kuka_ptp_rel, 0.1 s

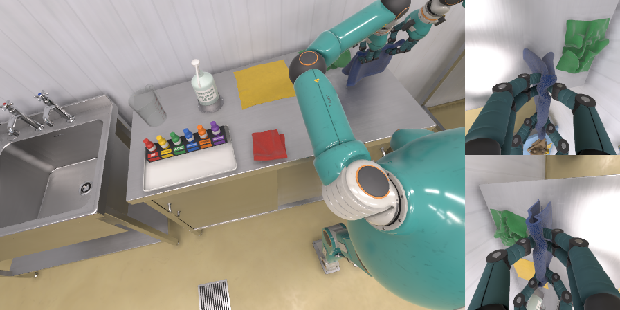R joints 83 60 -52 100 80 -87 -125, 546 -178 1062, 36 13 -92, -93 0 -36, 2, tips 0 -15 144, 12 4 145, -12 5 146. L joints 104 25 -69 76 -101 83 72, 548 -76 1064, 36 -12 -93, 93 1 36, 3, tips 0 12 145, 12 -8 145, -12 -8 146. Torso joints 483. Base. Camera -108 434 1665, 53 6 -85, -18 -97 -18

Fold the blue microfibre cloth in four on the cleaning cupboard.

R: PTP_REL {A1 -1.30, A2 0.80, A3 -0.21, A4 2.70, A5 -1.73, A6 1.04, A7 1.44}
R: GRIP(0.0)
L: PTP_REL {A1 -0.85, A2 0.83, A3 -0.73, A4 3.57, A5 -2.02, A6 -0.82, A7 2.80}
L: GRIP(0.0)
